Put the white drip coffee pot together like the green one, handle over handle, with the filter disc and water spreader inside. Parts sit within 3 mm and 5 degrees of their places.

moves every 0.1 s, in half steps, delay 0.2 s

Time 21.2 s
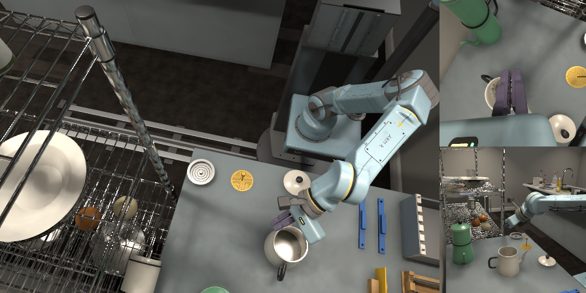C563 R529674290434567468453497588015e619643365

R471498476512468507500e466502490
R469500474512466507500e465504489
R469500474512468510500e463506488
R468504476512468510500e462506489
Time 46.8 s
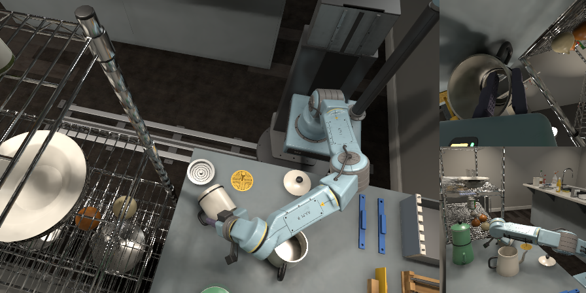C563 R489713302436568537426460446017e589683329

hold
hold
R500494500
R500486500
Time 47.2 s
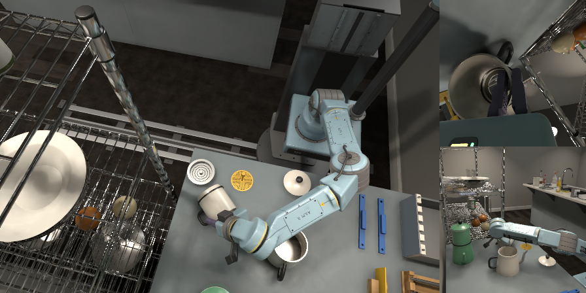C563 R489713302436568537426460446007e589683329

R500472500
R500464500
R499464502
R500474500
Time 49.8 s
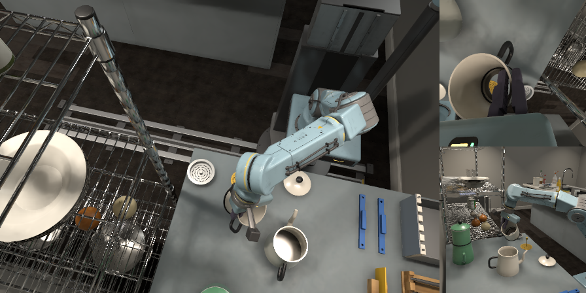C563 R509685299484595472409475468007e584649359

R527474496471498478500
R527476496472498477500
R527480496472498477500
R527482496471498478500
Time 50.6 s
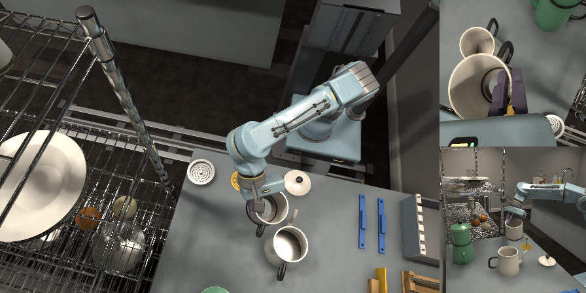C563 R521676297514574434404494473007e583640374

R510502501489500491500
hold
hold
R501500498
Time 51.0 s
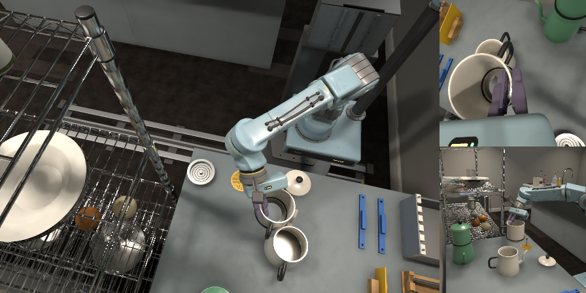C563 R524677296521563426404500473007e583639376

hold
hold
hold
R510500485498498499500
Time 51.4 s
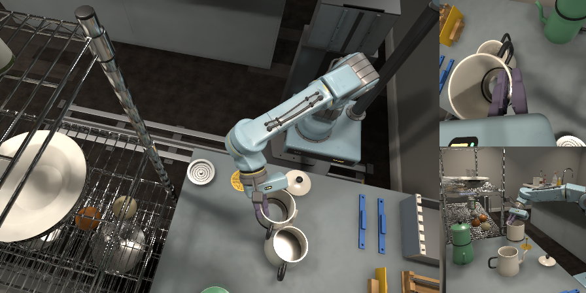C563 R524677296521563426404500472007e583639376

R521502468
R532504449
R540502437
R540502437
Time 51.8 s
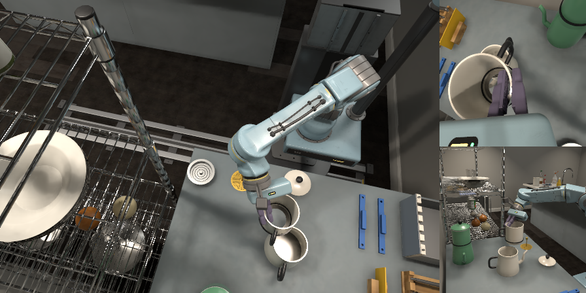C563 R528677290522563425404500471007e584640374

R536502444
R525506464
R514512480500498500500
R504514495
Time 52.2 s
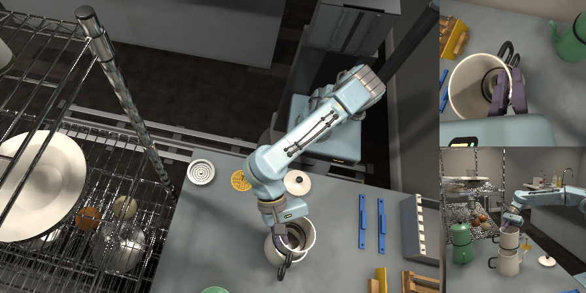C563 R536678278522563426404500472007e587642368

R501516498
R500516500
R500518500
R499516502
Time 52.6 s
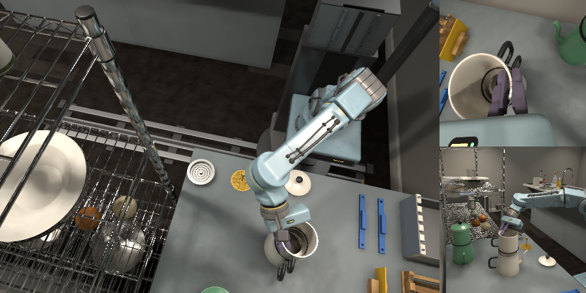C563 R536682277523563426404500471007e587643367

R502514501
hold
R502504501
R500504500
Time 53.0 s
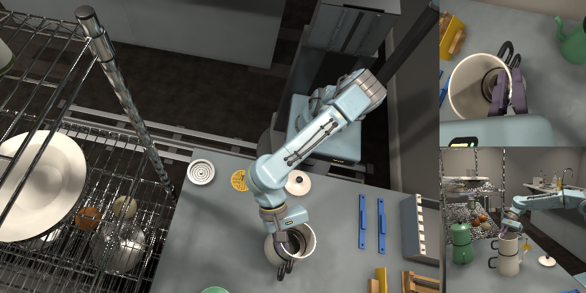C563 R536684277522563425404500471007e587643367

hold
R500506500500500500510
R500506500500500500508
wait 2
R499496502
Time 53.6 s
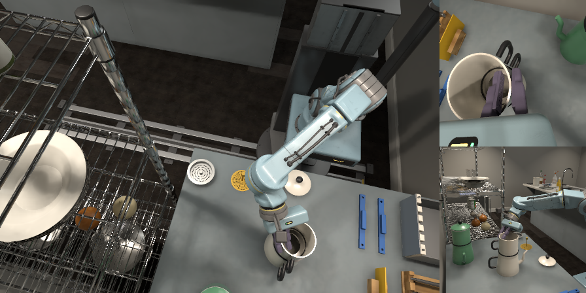C563 R536685277522563426404500471015e587643367

R497482510
R493468520500502500500
R487454534501506498500
R482450543504512498513
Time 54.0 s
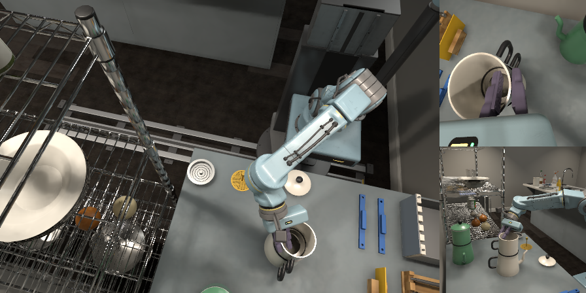C563 R536684278523563426404500471015e587642367

R479462553507522498500
R480484559510530498500
R481506563513534497500
R481520563513534497500
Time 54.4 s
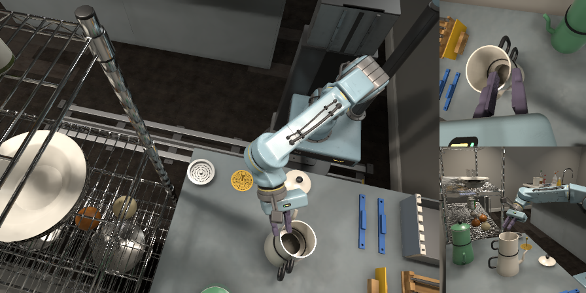C563 R532674287516565425402502481027e589638375

R481526560513532497500
R480530561511534496500
R480534564511534496500e524486531
R482536565513534497500
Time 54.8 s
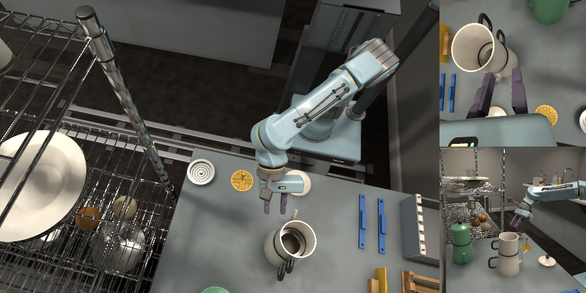C563 R527678302497572430401505509028e596632386

R481536563513534497500
R482536565513534497500
R482538565513534497500
R483538564513534497500
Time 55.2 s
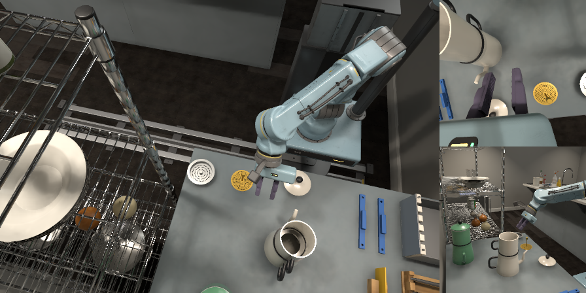C563 R524685315483577438405505532028e599630391

R481538563511534496500
R481538563511532496500
R483536564511532499500
R485532558511530499500
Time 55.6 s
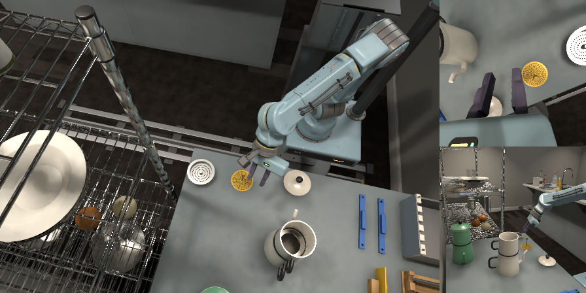C563 R519694331470582452419504558028e602629396

R489524541507522498500
R494516523504512498500
R498508512503506500500
R500502503
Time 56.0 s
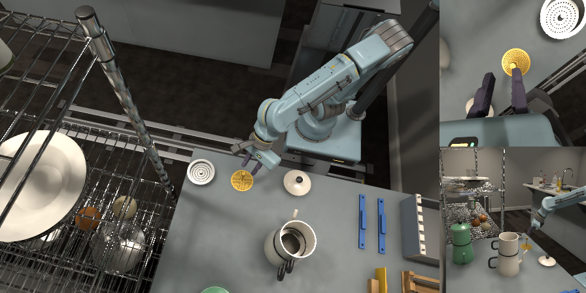C563 R516701342463585464432501573028e604629394

hold
hold
R495516496
R492532491
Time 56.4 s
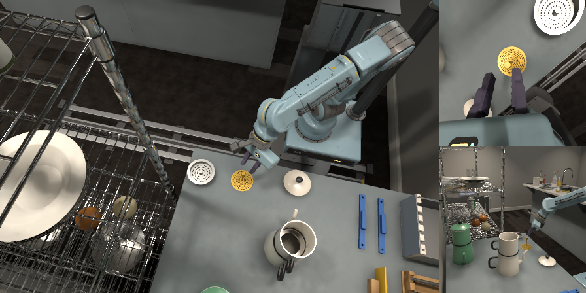C563 R516701342462586465433500574028e605630394

R491538489
R495538491
R495534491
R496526492
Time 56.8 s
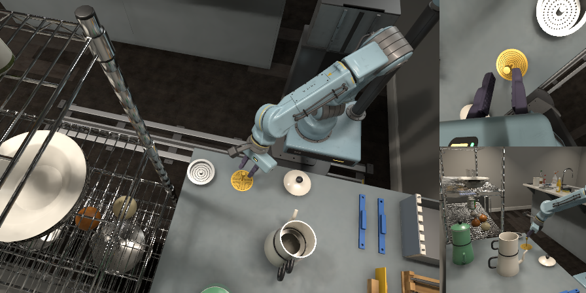C563 R515707341462586465433500574028e603631389

R498514496
hold
hold
R500500500501500498472
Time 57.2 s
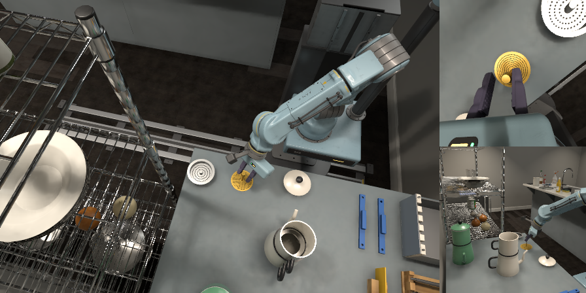C563 R514712339462586465433500574028e600632386

hold
R500500500500500500500
hold
hold
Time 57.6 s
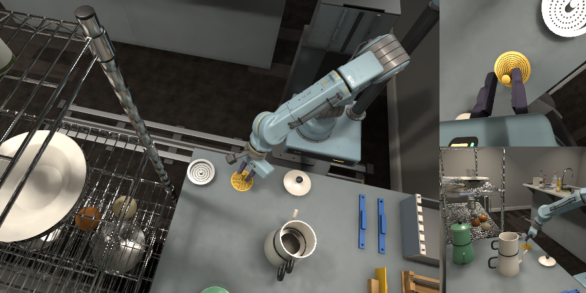C563 R514713339463586466433500574014e600632385

hold
R500498500
R500488500
R500478500
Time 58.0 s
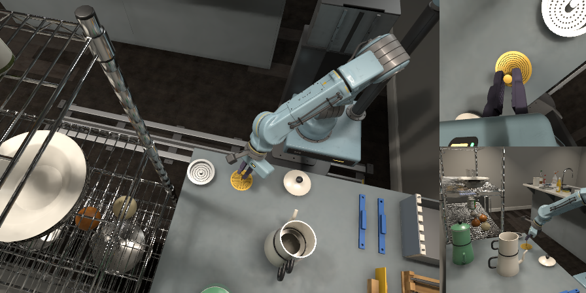C563 R514712339463586466433500574012e601632385

R500466500
R500458500
R500464500
R498478499
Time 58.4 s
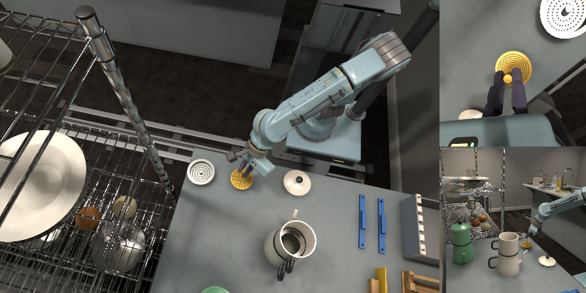C563 R514707339463586466433500574012e602631388

hold
R500498500
hold
hold
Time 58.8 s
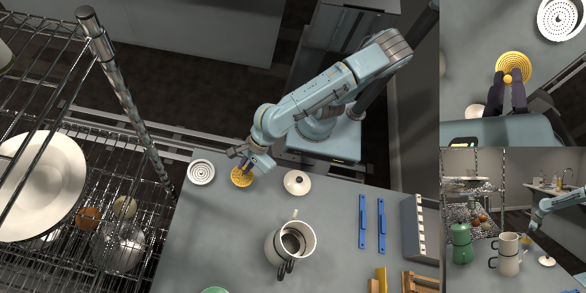C563 R514702339463586466433500574012e603631389

R506484490500496500500
R512464476500494500500
R522442461500490500500
R530426449500486500500
R529418446500486500500
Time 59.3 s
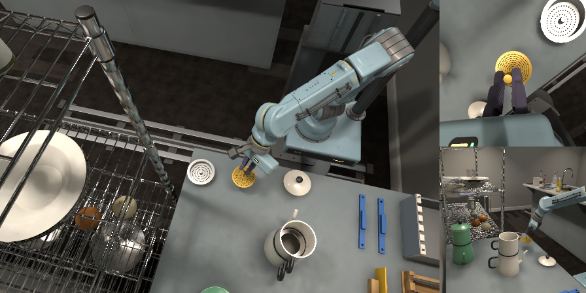C563 R516697336464586465430500572012e605631390

R531416445500486500500
R532416443500484500500
R532418440500484500500
R533424436498484499500
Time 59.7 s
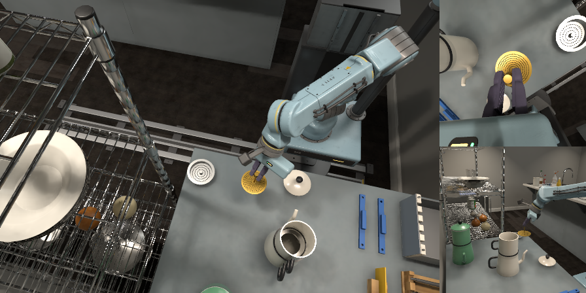C563 R523679324468586461423500564012e607631390

R539432431498482499500
R542444425500480500500
R545458418500480500500
R544484420499482502500
